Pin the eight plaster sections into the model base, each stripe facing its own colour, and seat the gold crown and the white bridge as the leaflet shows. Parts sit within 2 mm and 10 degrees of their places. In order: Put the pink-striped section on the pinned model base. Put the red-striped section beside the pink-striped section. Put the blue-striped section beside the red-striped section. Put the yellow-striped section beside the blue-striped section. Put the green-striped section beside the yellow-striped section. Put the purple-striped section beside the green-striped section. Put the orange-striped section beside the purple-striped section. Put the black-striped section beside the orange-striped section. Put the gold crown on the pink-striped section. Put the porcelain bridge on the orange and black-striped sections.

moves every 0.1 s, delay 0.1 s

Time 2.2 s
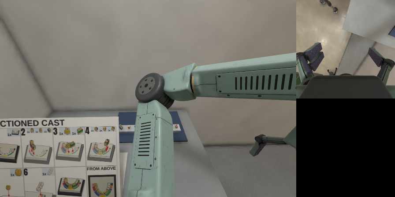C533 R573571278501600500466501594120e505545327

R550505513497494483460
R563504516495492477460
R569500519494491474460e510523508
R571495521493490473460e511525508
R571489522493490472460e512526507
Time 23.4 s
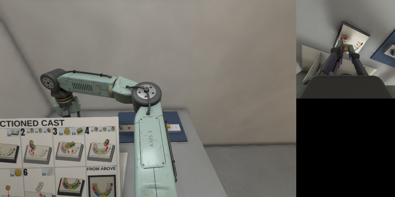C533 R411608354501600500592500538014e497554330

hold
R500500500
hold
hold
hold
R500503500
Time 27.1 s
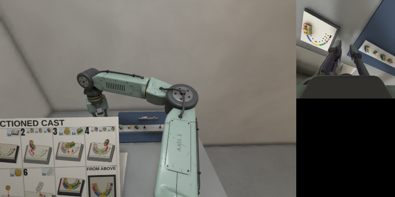C533 R443608361499600501587500549023e527555327

R536504507500492500500e527504490
R528506506500491500500
R519508504500491499500
R511509502500491499500
R505507501500493499500
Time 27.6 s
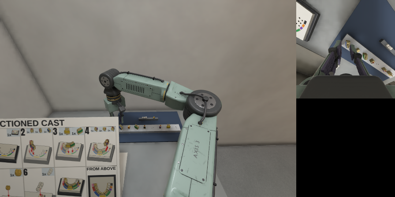C533 R460611364499600500578500562023e540558322

hold
hold
R500500500
hold
R500504500
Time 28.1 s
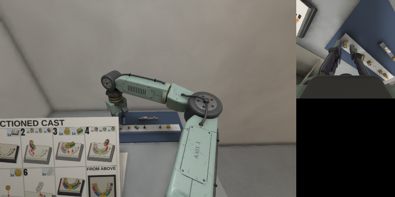C533 R462613364500600500574500567023e541559322

R500510500
R500514500
R500514501
R500512500
R500507500
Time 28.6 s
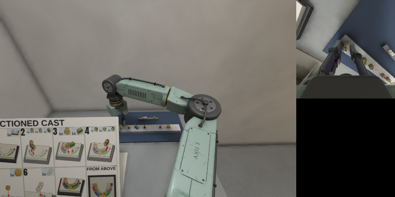C533 R462618365500600500574500567023e541562323

R500503500
hold
R500501500500500501484
R500500500
R500500500500500500500
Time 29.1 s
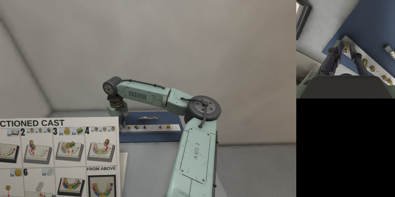C533 R462619365500600500574500567022e542563323

hold
hold
hold
hold
hold
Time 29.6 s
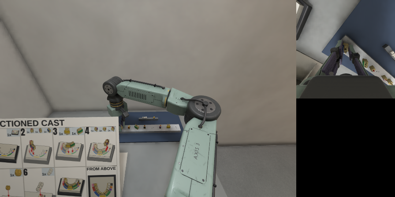C533 R462619365500600500574500567015e542563323

hold
hold
R500493500
R499484500e498490498
R494473498e493484499
R486469495e487483501
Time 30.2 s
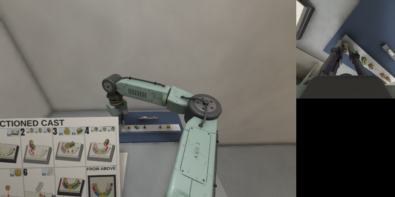C533 R461615365500600500574500567015e542561322

R471473491e477485506
R457484487e467488510
R447493484e459492513
R446498483e458496512
R447500483e458498510
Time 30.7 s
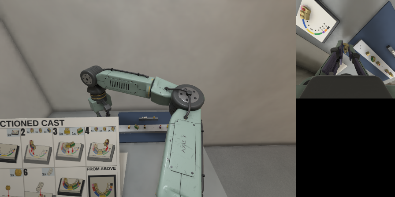C533 R442606359500600500574500567015e528555326

R449500484e459499508
R454500486500501501500e462499506
R460501487e466500504
R468503490e473501502
R475504492
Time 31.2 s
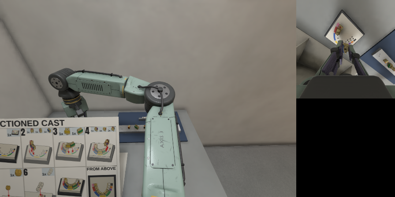C533 R419606351500600500575500566015e508554330

R484505495
R491506497
R496504499500500500500
hold
hold
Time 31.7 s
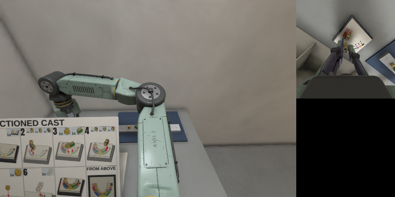C533 R412608349500600500575500566015e501555331

hold
R500503500500501500500
R500507501
R500511501
R500512501
R500511501
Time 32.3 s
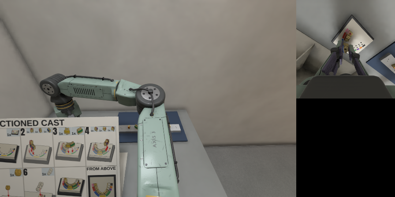C533 R412611350500600500576500565015e501556331

R500509501
R500507501
R500506500
R500505500
R500505500
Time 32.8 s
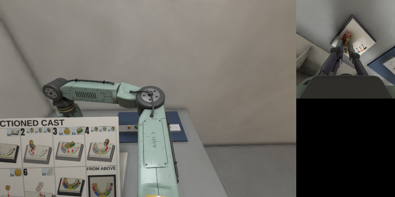C533 R412615350500600500576500565015e501559332

R500505500
R500505500e500499500
R500504500
R500503500
hold
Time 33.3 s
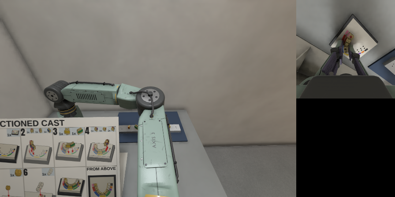C533 R412618350500600500576500565015e501559332

hold
R500501500500500500510
R500501500500500500508
hold
hold
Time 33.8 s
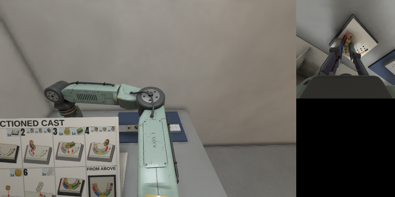C533 R412618350500600500576500565023e501560332

R500496500
R500488500
R506481501500497500500
R517477503500494500500
R533481505500491500500e530491496
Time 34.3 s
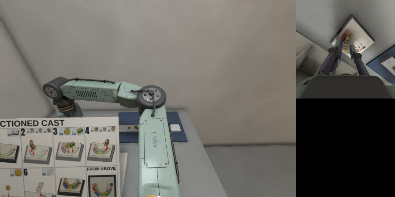C533 R414613350500600500574500567023e502558332

R547488507500490500500e543494494
R556496508500490500500e551499492
R558500509499490500500e552503490
R560500509499489499500e551504488
R559500508499490499500e548507486
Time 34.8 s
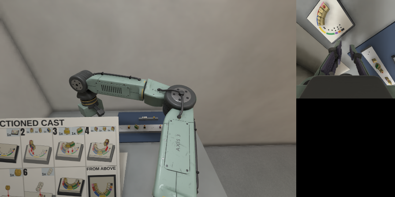C533 R439608354499600500561500579023e523556328

R558500508500490499500e547507483
R559501509500490499500e545507480
R559500509500490499500e543507478
R560500509499490500500e541507476
R558500509499490500500
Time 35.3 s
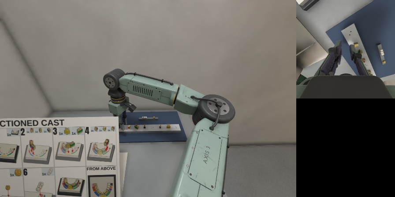C533 R469608358500600500546500589023e547559319

R558500509500490499500
R558501508500490499500e532510475
R559501508500489499500e530507473
R557500508500490500500e526506474
R557500509500490500500e523497472
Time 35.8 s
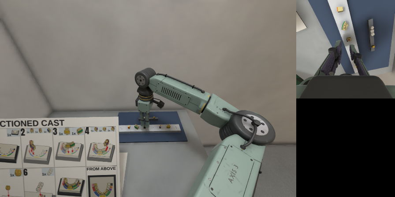C533 R499609362500600500528500596023e565564305

R553500508500490499500e519491473
R548501507500490499500e514494479
R539503506500490499500e512503484
R532507505500490500500e509507489
R521508503500490500500
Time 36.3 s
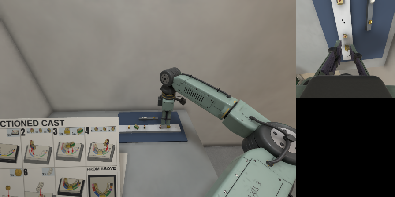C533 R524610366499600500511500599023e575564293

R513509502501489499500
R506507501501492499500
hold
R500501500500499500500
R499500500
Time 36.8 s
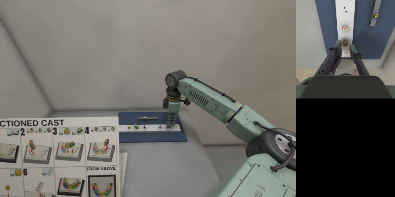C533 R529613366500600500498500600023e577567291

hold
R500503500
R500509500
R500514499
R500515499
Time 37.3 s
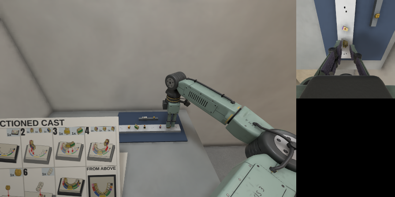C533 R529615366500600500498500600023e577568291

R500512500
R500507501
hold
hold
R500500500500500500484
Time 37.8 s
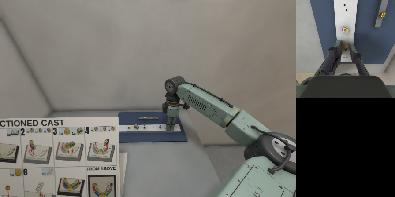C533 R529619366500600500498500600023e578571291

hold
hold
hold
hold
hold
